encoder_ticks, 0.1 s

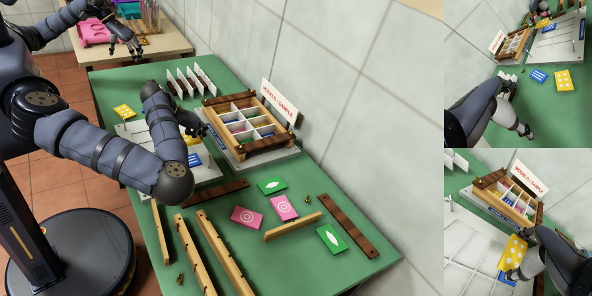R joints 71 60 -78 135 44 -91 86, 456 -217 103, 0 0 -100, 97 -23 -1, 82, tips 15 -1 125, 24 96 126, 6 96 125, -10 43 56, -22 42 51. L joints 35 58 -14 117 87 -87 -16, 460 270 173, 0 0 -100, -58 82 0, 96, tips 15 12 123, 21 -106 124, 4 -106 125, -13 -107 122, -28 -104 102. Torso joints 658. Base. Camera 37 -884 801, 48 55 -68, 80 -59 9
2860,2727,1160,3579,2546,1015,3021,82,15,-1,125,24,96,126,6,96,125,-10,43,56,-22,42,51,2444,2711,1894,3378,3034,1055,1869,96,15,12,123,21,-106,124,4,-106,125,-13,-107,122,-28,-104,102,658,0,0,2048

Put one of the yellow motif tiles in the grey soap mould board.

2815,2688,1129,3568,2477,1028,3040,67,17,41,120,22,75,127,6,73,122,-10,44,55,-21,42,51,2444,2711,1895,3378,3035,1055,1869,96,15,12,123,21,-106,124,4,-106,125,-13,-107,122,-28,-104,102,658,0,0,2048
